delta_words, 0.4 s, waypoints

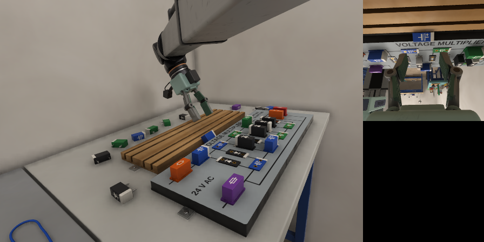R 49 167 592, 41 86 -32, 63 0 78, 57. Base. Camera 256, -3 30 95, 100 9 0

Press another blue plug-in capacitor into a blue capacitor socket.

R down 9 tipnear 1 tipright 1 B500500500
